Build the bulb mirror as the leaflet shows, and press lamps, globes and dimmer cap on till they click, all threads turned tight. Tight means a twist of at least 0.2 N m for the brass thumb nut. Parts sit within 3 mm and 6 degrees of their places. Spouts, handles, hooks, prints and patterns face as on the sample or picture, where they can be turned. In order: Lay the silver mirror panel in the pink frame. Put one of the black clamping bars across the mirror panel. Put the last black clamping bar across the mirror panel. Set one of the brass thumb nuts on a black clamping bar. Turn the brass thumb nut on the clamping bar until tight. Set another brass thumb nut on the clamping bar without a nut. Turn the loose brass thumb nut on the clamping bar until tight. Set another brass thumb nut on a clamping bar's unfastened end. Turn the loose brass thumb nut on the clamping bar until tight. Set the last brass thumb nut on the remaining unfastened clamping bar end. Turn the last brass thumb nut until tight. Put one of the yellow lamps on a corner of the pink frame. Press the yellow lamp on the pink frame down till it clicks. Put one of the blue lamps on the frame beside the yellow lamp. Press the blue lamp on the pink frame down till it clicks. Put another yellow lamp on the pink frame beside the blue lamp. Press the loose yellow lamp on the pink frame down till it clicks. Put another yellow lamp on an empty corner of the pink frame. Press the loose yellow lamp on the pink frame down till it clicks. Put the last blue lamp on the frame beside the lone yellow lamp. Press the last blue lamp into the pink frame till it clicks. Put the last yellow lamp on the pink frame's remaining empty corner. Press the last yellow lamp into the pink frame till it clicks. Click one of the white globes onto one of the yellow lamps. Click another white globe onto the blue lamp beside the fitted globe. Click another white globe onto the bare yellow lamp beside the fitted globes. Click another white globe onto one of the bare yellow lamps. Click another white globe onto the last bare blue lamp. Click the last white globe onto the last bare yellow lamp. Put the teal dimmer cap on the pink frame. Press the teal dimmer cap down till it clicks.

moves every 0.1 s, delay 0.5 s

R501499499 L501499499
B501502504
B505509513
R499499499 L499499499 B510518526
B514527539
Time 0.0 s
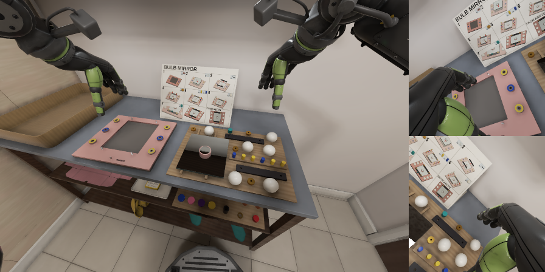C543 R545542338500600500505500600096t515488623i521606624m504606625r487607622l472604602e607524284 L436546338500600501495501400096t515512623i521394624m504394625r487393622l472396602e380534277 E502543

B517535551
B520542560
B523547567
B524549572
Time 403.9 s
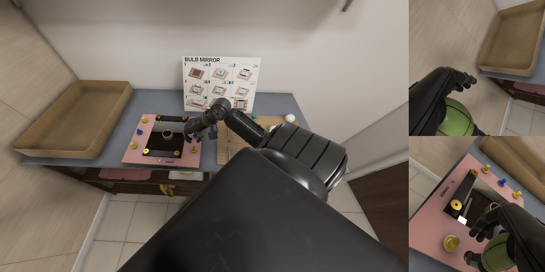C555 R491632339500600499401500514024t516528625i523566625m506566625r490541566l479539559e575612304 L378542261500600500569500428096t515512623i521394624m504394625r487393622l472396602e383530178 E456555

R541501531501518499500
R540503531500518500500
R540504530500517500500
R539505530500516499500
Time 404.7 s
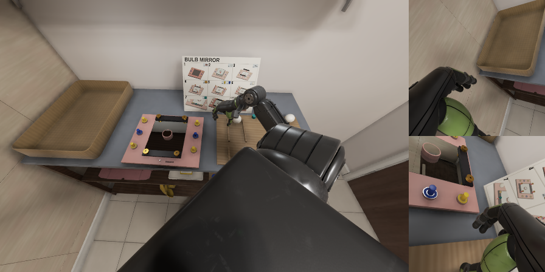C555 R526630367499600499421500562059t515510625i523584625m506584625r490541566l479539559e585608296 L378542261500600500569500428096t515512623i521394624m504394625r487393622l472396602e382531178 E456555

R512506508500504500500
R506503504
hold
hold
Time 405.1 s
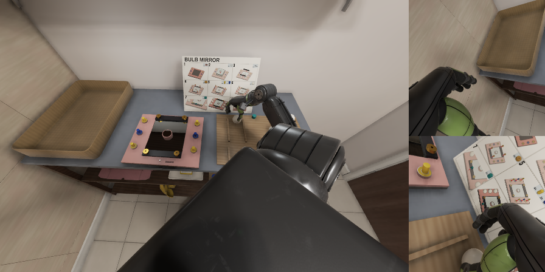C555 R542633380500600500437500578059t515510625i523584625m506584625r490541566l479539559e585607296 L378542261500600500569500428096t515512623i521394624m504394625r487393622l472396602e382531178 E456555

hold
hold
hold
hold
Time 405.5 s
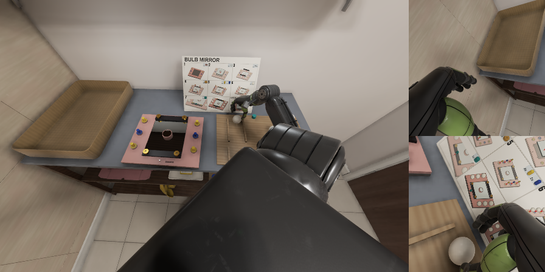C555 R548636384500600499443500582059t515510625i523584625m506584625r490541566l479539559e585607297 L378542261500600500569500428096t515512623i521394624m504394625r487393622l472396602e382530178 E456555

hold
R500504497501501500500e496505496
R500510496
R500514497
R500516498t500506500i500495500m500495500
R500513499
R500507499t500506500i500495500m500495500
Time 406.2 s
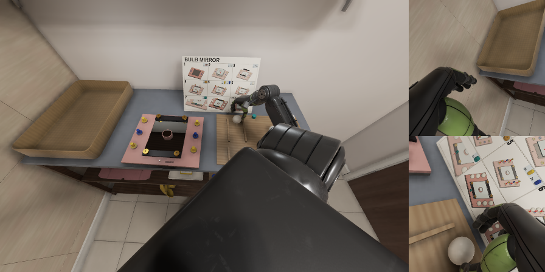C555 R548636384500600500443500582059t515510625i523584625m506584625r490541566l479539559e585607297 L378542261500600500569500428096t515512623i521394624m504394625r487393622l472396602e382530178 E456555

R500503499t500504500i500495500m500495500
Rt500504500i500495500m500495500
Rt500504500i500495500m500495500
Rt500499500i500499500m500501500
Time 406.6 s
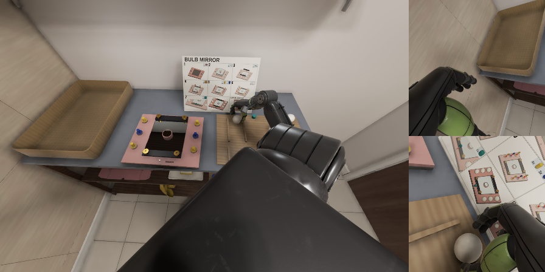C555 R548642384500600500444500583057t515511625i523583625m506583625r490541566l479539559e583610294 L378542261500600500569500428096t515512623i521394624m504394625r487393622l472396602e382530178 E456555

Rt500508499i500497500m500497499r500500499
Rt501517497i500494499m500493498r500500497l500500497
Rt502523495i499490498m500489497l501500497
Rr500500497
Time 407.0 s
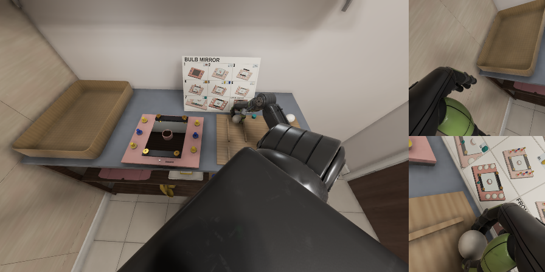C555 R548644383500600500444500583045t515517625i523576625m506576625r490541566l479539559e583610294 L378542261500600500569501428096t515512623i521394624m504394625r487393622l472396602e382530178 E456555

Rt502522495i499488498m499487497r500500497l501501497
hold
Rr500500497
R500498499m500488497r500500497l500500498
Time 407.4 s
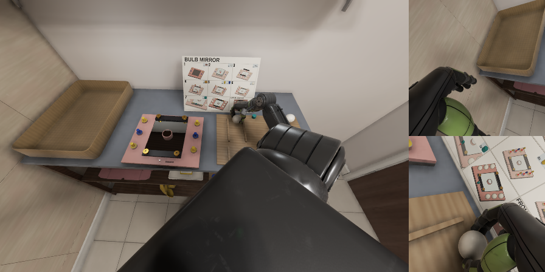C555 R548644383500600500444500583043t515518625i524575626m506576625r490541565l479539559e583610294 L378542261500600500569500428096t515512623i521394624m504394625r487393622l472396602e382530178 E456555

R497495499
R492491499r500501497l500500498
R481484499
R471478499
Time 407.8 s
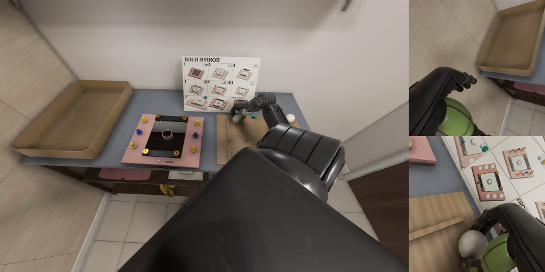C555 R548644383500600500444500583041t515519624i524574625m506575625r490541562l479540555e583610294 L378542261500600500569500428096t515512623i521394624m504394625r487393622l472396602e382530178 E456555

R464476499r499501498l500501499
R460476499
R456479499
R452484498
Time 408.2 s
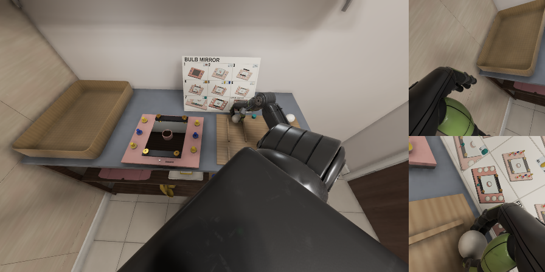C555 R546643383500600500444500583041t515519624i524574625m506575625r490541559l479540553e582610294 L378542261500600500569501428096t515512623i521394624m504394625r487393622l472396602e382530178 E456555

R449488498
R447491498
R446492498
R447492497e461505518
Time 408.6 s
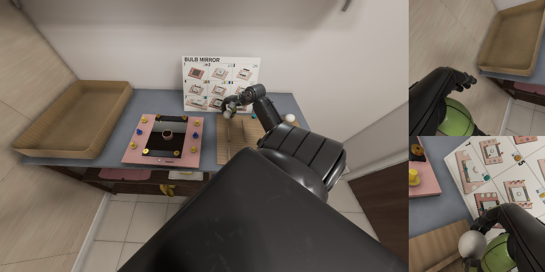C555 R531633383500600500444500583041t515519624i524574625m506575625r490542556l479541551e579610301 L378542261500600500569500428096t515512623i521394624m504394625r487393622l472396602e382530178 E456555

R447492497
R446494497
R447497497
R447499497
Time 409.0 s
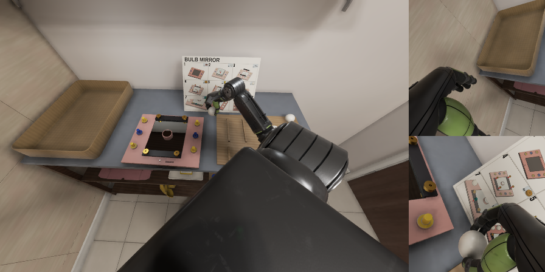C555 R509628383500600500444500583041t515519624i524574625m506575625r490542556l478541551e568611311 L378542261499600500569500428096t515512623i521394624m504394625r487393622l472396602e382530178 E456555

R447501497
R447503497
R447503497
R447503497
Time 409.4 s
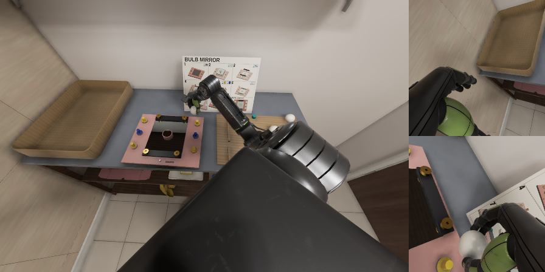C555 R486626382500600500444500583041t515519624i524574625m506575625r490542556l478541551e551612319 L378542261500600500569500428096t515512623i521394624m504394625r487393622l472396602e383530178 E456555

R447503498
R447503498
R448503497e463478507
R451504497e470473512
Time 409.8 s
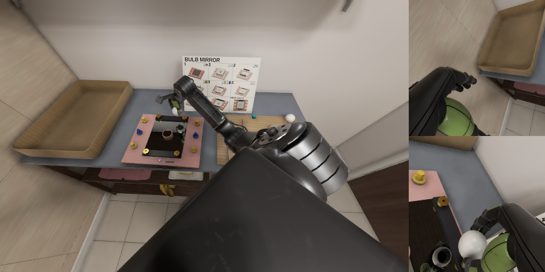C555 R462627381500600500445500583041t515519624i524574625m506575625r490542556l478541551e532611322 L378542261500600500569500428096t515512623i521394624m504394625r487393622l472396602e383530178 E456555

R459506499e471476506
R469507499e473482499
R481505498
R492503499
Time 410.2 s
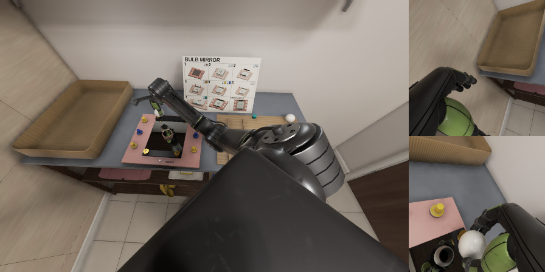C555 R438629381500600500445500583041t515519624i524574625m506575625r490542556l478541551e513606323 L378542261500600500569500428096t515512623i521394624m504394625r487393622l472396602e383530178 E456555

R499501500
hold
hold
hold
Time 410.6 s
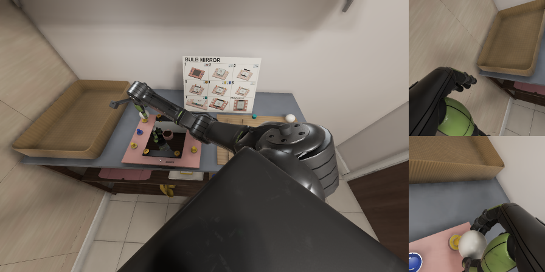C555 R419632380500600500445500583041t515519624i524574625m506575625r490542556l478541551e500596325 L378542261500600500569500428096t515512623i521394624m504394625r487393622l472396602e383531178 E456555

hold
hold
hold
R503499501
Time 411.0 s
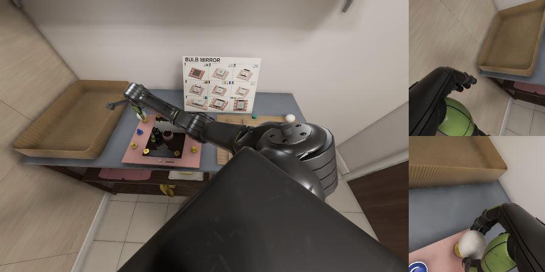C555 R417633380500600500445500583041t515519624i524574625m506575625r490542556l478541551e498595325 L378542261500600500569500428096t515512623i521394624m504394625r487393622l472396602e383531178 E456555

hold
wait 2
R500503500
R500508500
R500512500
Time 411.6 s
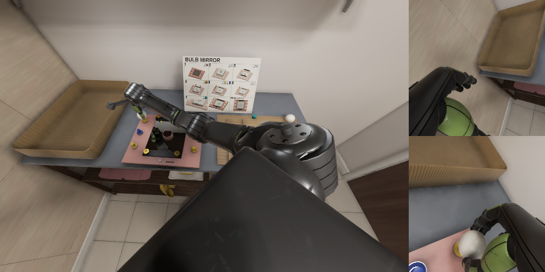C555 R417633381500600500445500583041t515519624i524574625m506575625r490542556l478541551e498595325 L378542261500600500569500428096t515512623i521394624m504394625r487393622l472396602e383531178 E456555

R501514500
R501513500
R502510500
R502506500
R502504500
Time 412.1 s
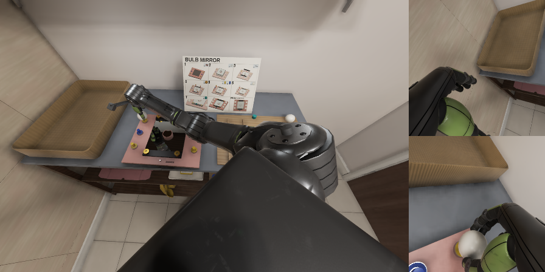C555 R417635381500600500445500583041t515519624i524574625m506575625r490542556l478541551e498595325 L378542261500600500569500428096t515512623i521394624m504394625r487393622l472396602e383531178 E456555

hold
Rt503522495i498488498r500501500l500501500
hold
hold
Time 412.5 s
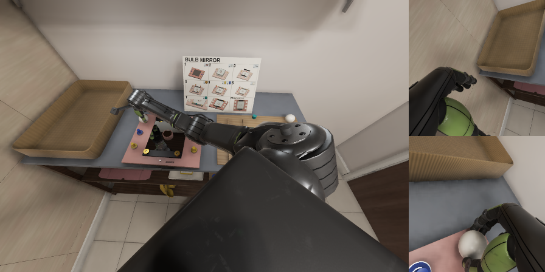C555 R416641381500600500445500583041t515519624i524574625m506575625r490542556l478541551e498596324 L378542261500600500569500428096t515512623i521394624m504394625r487393622l472396602e383531178 E456555

R501500499t504534489i498482495m500483494
R501502499t505544482i497476493m499477491
R501504499t505545482
R502506499500500499500t505546481i498475492m499476491
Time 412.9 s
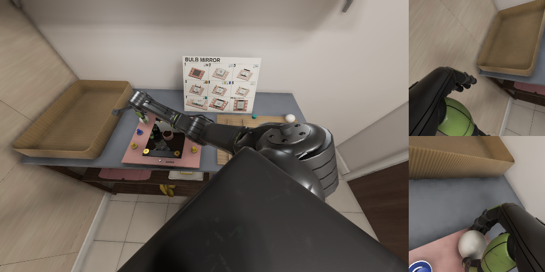C555 R417642381500600500445500583041t515519624i524574625m506575625r490542556l478541551e498596323 L378542261500600500569500428096t515512623i521394624m504394625r487393622l472396602e383531177 E456555

R502508499t505545481
R502511499
R502513499
R503515499
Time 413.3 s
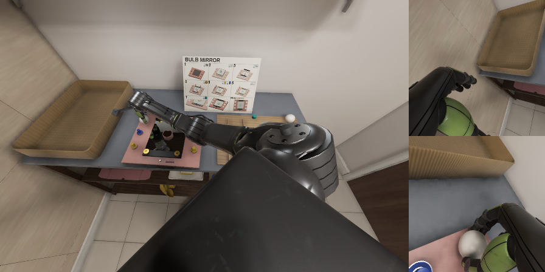C555 R416642381499600500445499583040t516519624i523574625m507574625r490543556l478542551e497596323 L378542261500600500569501428096t515512623i521394624m504394625r487393622l472396602e383531178 E456555

R502516498t504546481i497478494m499478492
R503519498
R503521498
R503523498
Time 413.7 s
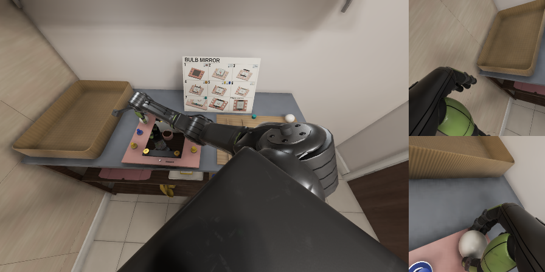C555 R416643382500600501445499583039t516519624i524573625m506574625r490543556l478542551e496596324 L378542261500600500569501428096t515512623i521394624m504394625r487393622l472396602e383531178 E456555

R504525498
R500501502500500500500
hold
hold
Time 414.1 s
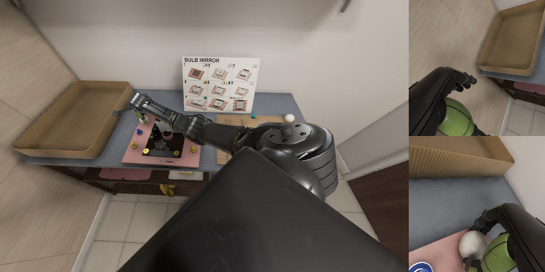C555 R415643382499600502445498583039t515519624i524572625m506573624r490543556l478542551e495596324 L378542261500600501569501428096t515512623i521394624m504394625r487393622l472396602e382531179 E456555

hold
hold
hold
R500501501t503541487i498485496m500484495
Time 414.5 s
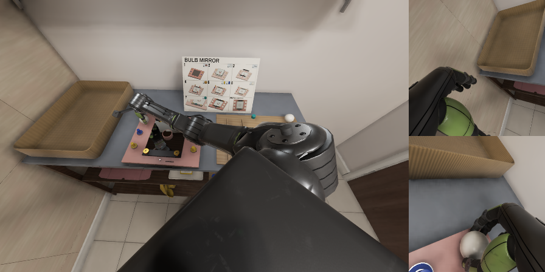C555 R415643383499600502445498583039t516518624i524571625m505573624r490543556l478542551e495596324 L378542261499600501569501428096t515512623i521394624m504394625r487393622l472396602e382531179 E456555

R500500501t501516498i499494499m500494499
Rt500499500i500501500m500501500
Rt500498500i500503500m500503500
Rt500497499i500505500m500505500
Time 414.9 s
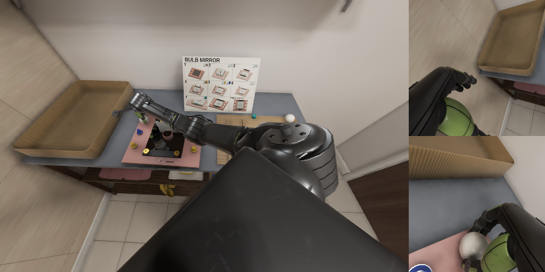C555 R415643382499600502445498583039t515516624i523570625m505571624r490543556l478542551e496596324 L378542261500600500569501428096t515512623i521394624m504394625r487393622l472396602e383531178 E456555

Rt500493499i500512500m500512501r500498504l500500502
Rt500495499i500509500m501508501r500499504l501498505
Rt500498500r500497505l500499503
Rt500502500r500499506l501498505
Rt500503500i500501500
R502496499t500503500m500501500l501499504
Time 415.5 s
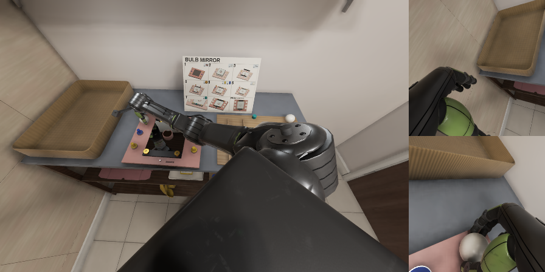C555 R415644382499600502445498583046t515512625i523573625m505574624r490543556l478542551e496596323 L378542261500600500569500428096t515512623i521394624m504394625r487393622l472396602e383531178 E456555

R502489500r500500502
R506482499
R513475498
R526477496t500499500i500502500m500501500
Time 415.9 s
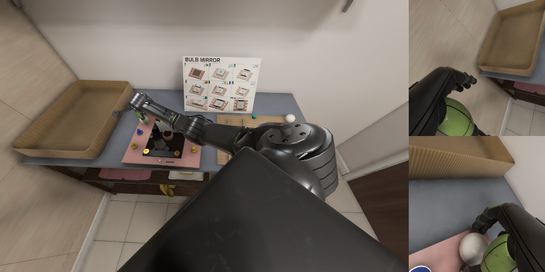C555 R415644382499600502445498583058t515508624i523581625m506582625r490540562l478540555e496596323 L378542261500600500569500428096t515512623i521394624m504394625r487393622l472396602e383531178 E456555

R540484494499500500500e537515509
R549492492e546518508
R554495491
R555496491
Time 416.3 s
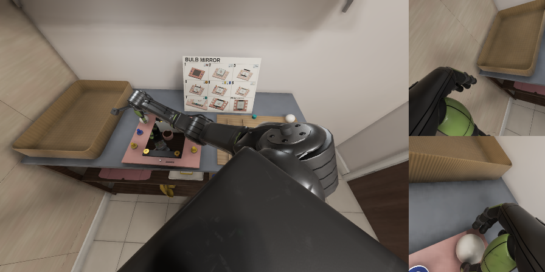C555 R416639382499600502445498583057t515511624i523582625m506582625r490540566l479539559e498596324 L378542261500600500569500428096t515512623i521394624m504394625r487393622l472396602e383531178 E456555

R555496491
R555496490
R555496490
R555496491499499500500
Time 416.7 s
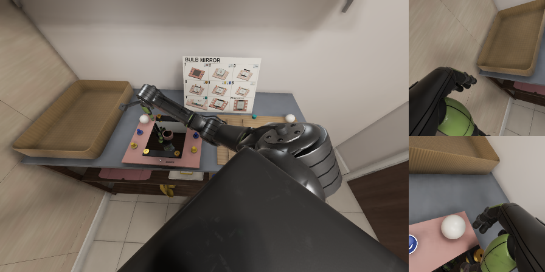C555 R431632379499600502445498583058t515510624i523584625m506583625r490540566l479539559e513603326 L378542261500600500569500428096t515512623i521394624m504394625r487393622l472396602e383531178 E456555

R555497491
R556497491
R555497490
R554497487
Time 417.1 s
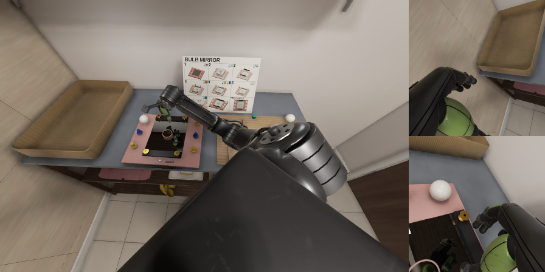C555 R455630374499600502445498583059t515510624i523584625m506583625r490540566l479539559e535609325 L378542261500600500569500428096t515512623i521394624m504394625r487393622l472396602e383531178 E456555

R552499483
R551501480499500499500
R550502477
R549503476
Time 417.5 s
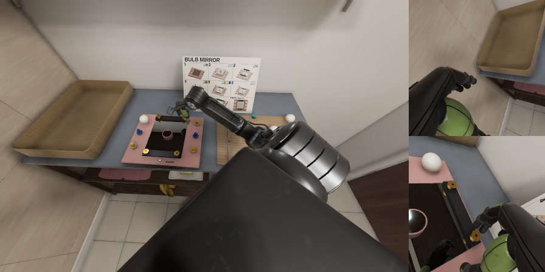C555 R478629370498600502444498583059t515510624i523584625m506583625r490540566l479539559e558609321 L378542261500600500569500428096t515512623i521394624m504394625r487393622l472396602e383531178 E456555

R550503475
R550503475
R550503475
R550503475500500499500
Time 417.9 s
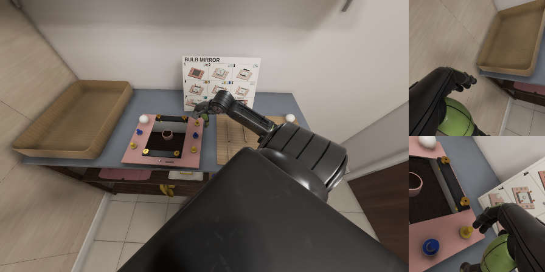C555 R501629362499600501443499582059t515510624i523584625m506583625r490540566l479539559e581603311 L378542261500600500569500428096t515512623i521394624m504394625r487393622l472396602e382531178 E456555

R550503475e507490434
R549503475e492501433
R549504475499500499500e483505436
R549504475e477506444
